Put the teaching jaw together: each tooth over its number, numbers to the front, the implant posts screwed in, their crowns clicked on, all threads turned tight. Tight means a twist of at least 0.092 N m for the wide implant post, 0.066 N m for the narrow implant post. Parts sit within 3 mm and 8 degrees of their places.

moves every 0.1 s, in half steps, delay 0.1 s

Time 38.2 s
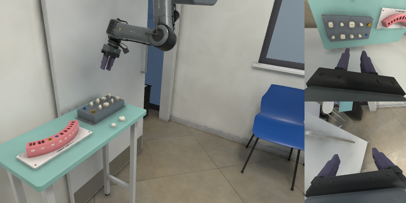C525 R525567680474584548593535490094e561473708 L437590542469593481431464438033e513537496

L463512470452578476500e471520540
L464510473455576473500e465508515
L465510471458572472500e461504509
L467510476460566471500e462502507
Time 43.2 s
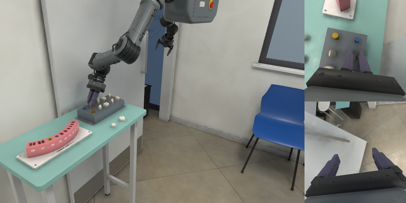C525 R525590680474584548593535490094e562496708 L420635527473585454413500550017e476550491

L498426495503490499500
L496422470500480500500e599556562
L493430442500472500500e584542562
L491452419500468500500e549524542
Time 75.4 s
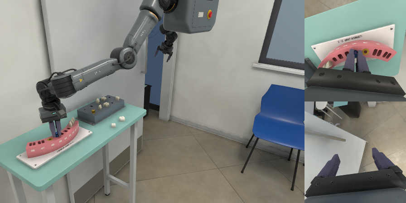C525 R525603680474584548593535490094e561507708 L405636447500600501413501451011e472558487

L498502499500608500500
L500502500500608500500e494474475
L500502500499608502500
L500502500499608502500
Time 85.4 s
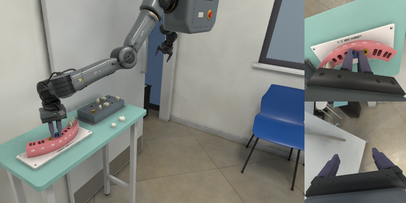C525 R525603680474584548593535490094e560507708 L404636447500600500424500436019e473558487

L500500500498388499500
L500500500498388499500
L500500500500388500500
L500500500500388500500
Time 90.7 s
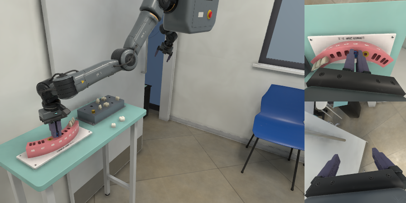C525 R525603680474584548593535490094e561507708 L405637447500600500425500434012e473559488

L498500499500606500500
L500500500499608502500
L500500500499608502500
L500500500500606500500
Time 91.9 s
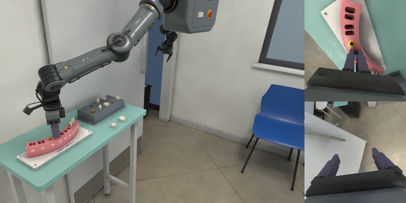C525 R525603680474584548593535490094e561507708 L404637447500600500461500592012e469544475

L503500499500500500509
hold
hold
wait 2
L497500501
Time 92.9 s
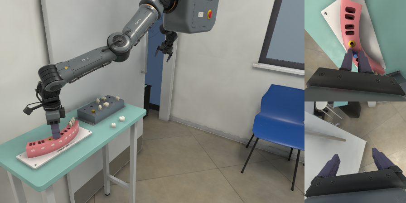C525 R525603680474584548593535490094e561507708 L404637447500600500461500592021e469544475

L500484500500402500500e510522511
L502480501500386500500e510522511
L500476500500386500500e507522514
L500476500500386500500e504524520
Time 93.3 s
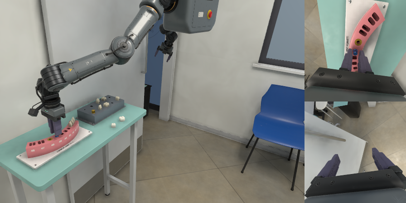C525 R525603680474584548593535490094e561507708 L404632447500600500407500536021e471549478

L499476502500384500500e501524522
L499476502501384498500e497524527
L498478499500386500500e493534541
L498486499500386500500e496548562
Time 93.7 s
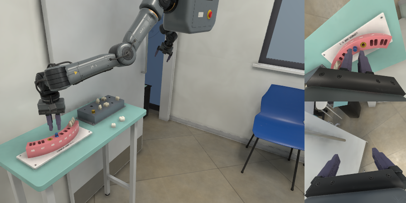C525 R525603680474584548593535490094e561507708 L404627446499600500413499451021e471555484

L502496501501384498500e497546565
L503500503501384498500
L502500505498390499511
L513500534498406499500
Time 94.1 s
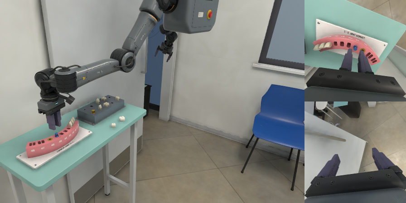C525 R525603680474584548593535490094e561507708 L404626447499600501471501404021e471562494

L526500569500420500500
L534502590500426500500
L534502594498424499500
L534500594498422499500
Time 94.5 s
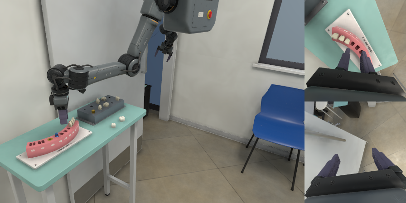C525 R525603681474584548593535490094e560507708 L411626462499600500534500406032e476573513

L535500597500422500500
L535500597500422500500
L536500595500422500500
L537500593500422500500
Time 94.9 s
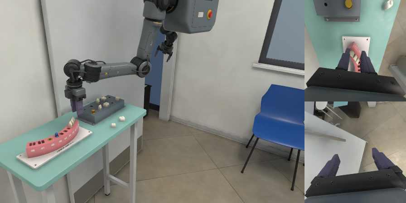C525 R525603681474584548593535490094e560507708 L418626483499600499582500442032e489579531

L537504593502422501500e568506544
L533516592502422501500
L530528584501424498500
L523546556501440498500
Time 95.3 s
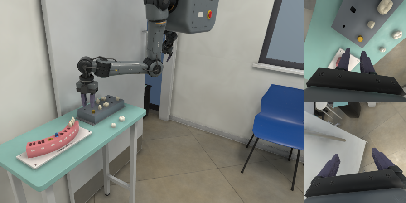C525 R525603681474584548593535490094e560507708 L426628503500600499600500498032e506581540

L511556529500458500500
L504548511502476501500
L501534503
L499518502
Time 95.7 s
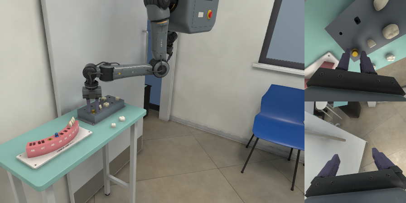C525 R525603680474584548593535490094e561507708 L429638509500600500597500526032e514581538

hold
hold
L499498497
L499496497500500500469
hold
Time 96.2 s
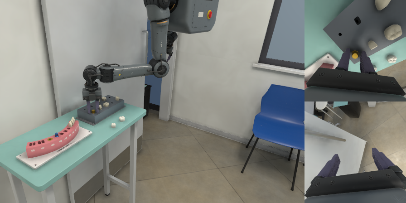C525 R525603680474584548593535490094e561507708 L429640509500600500597500525032e514581538

hold
hold
hold
hold
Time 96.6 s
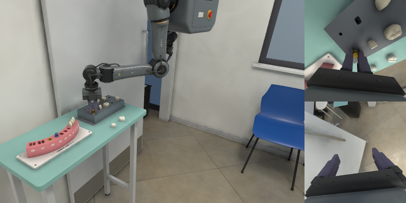C525 R525603680474584548593535490094e561507708 L428639509500600500597500526017e514581538

L500498500
L501482498500496500500
L500462496500488500500
L492442483500468500500
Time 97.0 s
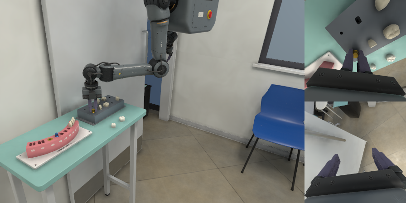C525 R525603680474584548593535490094e561507708 L429637509500600500596500528017e514581539

L484432467498448499500
L474444442498438499500
L467464423500436500500e443502470
L464482414500436500500
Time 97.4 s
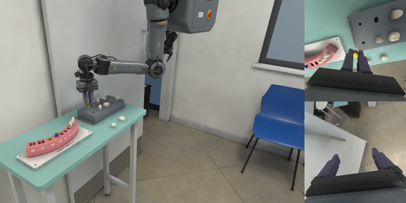C525 R525603680474584548593535490094e561507708 L423624497500600500574500568017e505581534

L462494410500436500500
L463498407500436500500
L462500408498436499500
L462500410497434501500
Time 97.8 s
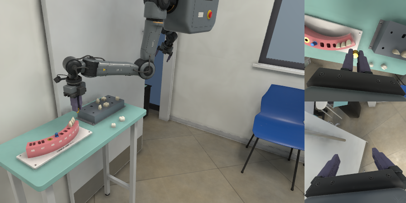C525 R525603680474584548593535490094e561507708 L416623479501600501538499592017e494580526

L462498410497434501500
L462498408500436500500
L461500408500436500500
L462504410497436501500
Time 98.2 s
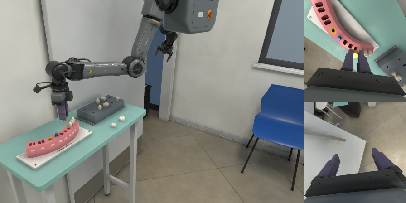C525 R525603680474584548593535490094e561507708 L406623457501600501482499598017e477573511

L464510414497438501500
L471526432498446499500
L479538453497460501500
L490542478497478501500
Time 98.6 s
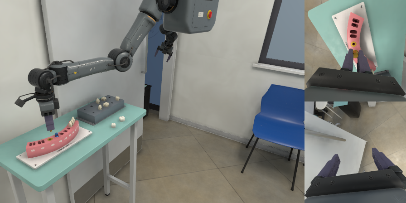C525 R525603680474584548593535490094e561507708 L400627442501600501447499585017e466564503

L498536495
L499520502
hold
hold
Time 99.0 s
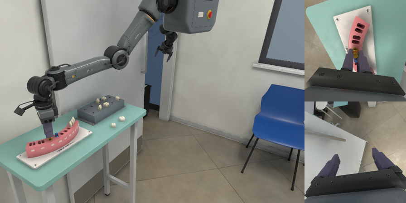C525 R525603680474584548593535490094e561507708 L399633441500600500442500581017e462561502

hold
L503506499
L503510499
L502510501
L500508500
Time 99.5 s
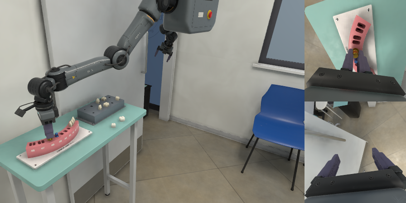C525 R525603680474584548593535490094e561507708 L400634441500600500442500582017e462561502

L500510500
L500510500
hold
hold
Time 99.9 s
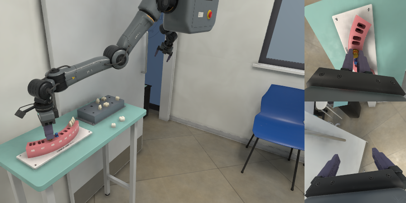C525 R525602680474584548593535490094e561507708 L400635441500600500442500582017e461561502

L500506500500544500500
L500506500500590500500
L500506500500606500500
L500506500500608500500
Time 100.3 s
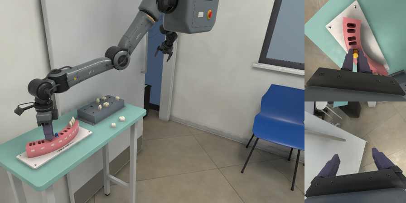C525 R525603680474584548593535490094e561507708 L400635441501600500481500598017e463562501

L500506500499608502500
L500506500500608500500
L500506500500608500500
L500506500500608500500e512492474
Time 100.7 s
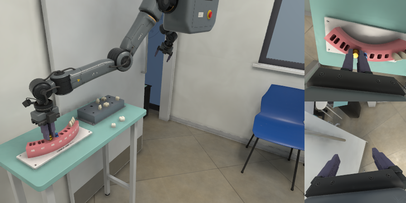C525 R525603680474584548593535490094e561507708 L400635441501600500559500581017e467563499

L500506500500608500500
L500506500500608500500
L500506500499608502500
L500506500499608502500e500476465
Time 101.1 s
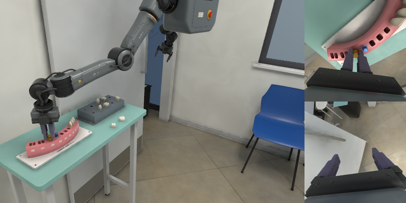C525 R525603680474584548593535490094e561507708 L400635441500600500599500513017e468561493

L500506500500606500500
L500506500498608499500
L500506500499608502500
L500506500500608500500
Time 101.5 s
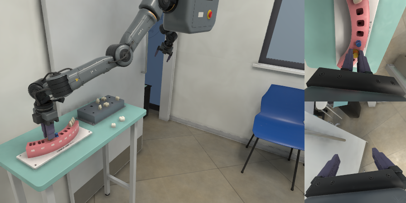C525 R525603680474584548593535490094e561507708 L400635441500600500578500437017e468555486

L500506500498608499500
L500506500500608500500
L500506500500606500500
L502506501499606502500
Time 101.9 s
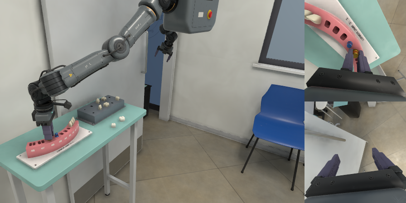C525 R525603680474584548593535490094e561507708 L400635441500600500498500400017e464545479

L502506501499608502500
L502504501500608500500
L500504500498608499500
L500504500498608499500
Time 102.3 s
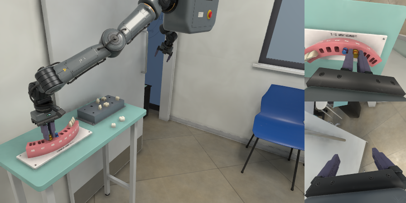C525 R525603680474584548593535490094e561507708 L400635441500600500426500433017e460540477

L500504500500606500500
L502504501500606500500e491492500
L502504501500608500500
L500504500500608500500
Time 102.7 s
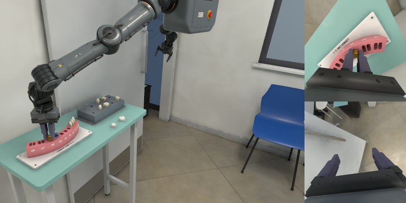C525 R525603680474584548593535490094e561507708 L400636441500600500400500497017e458537477

L500504500500606500500
L500504500500606500500
L500504500500608500500
L500504500499600502510
